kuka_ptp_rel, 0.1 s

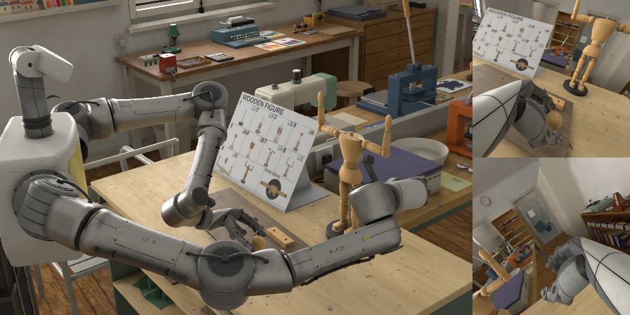R joints 64 44 -43 51 -63 36 -157, 872 -155 281, 14 91 -39, 99 -15 0, 39, tips 14 23 134, 26 78 136, 7 78 135, -11 43 71. L joints 90 29 -103 122 -149 102 15, 556 44 57, 64 -40 -65, -53 -85 0, 45, tips 14 -20 134, 25 -81 135, 7 -81 135, -11 -43 71. Torso joints 684. Base. Camera 328 -1374 939, 12 91 -40, 99 -15 -5

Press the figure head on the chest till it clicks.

R: PTP_REL {A1 0.00, A2 0.02, A3 -0.01, A4 0.05, A5 -0.01, A6 -0.01, A7 0.04}
L: GRIP(44.6)
